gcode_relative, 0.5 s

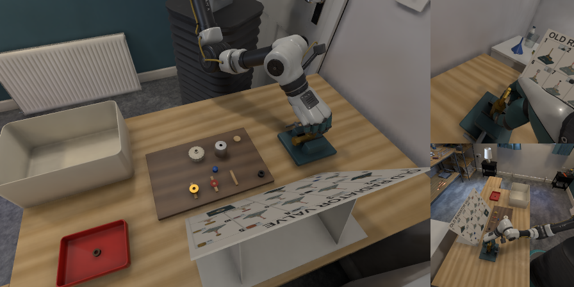R 626 -299 103, 15 31 -94, 94 -33 4, 18, tips 15 24 125, 15 71 125, 6 43 74, -10 40 66, -21 39 60. Base. Camera 696 -821 584, -41 46 -79, 76 66 -1

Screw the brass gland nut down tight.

G91 G1 X0.0 Y0.0 Z0.0 A0.0 B0.0 C0.0 S0.0
M100 (thumb) 1.0 13.5 -3.4
M100 (index) 1.2 -14.4 -3.5
M100 (middle) -0.4 -0.4 -1.2
M100 (little) -0.3 0.0 -1.2
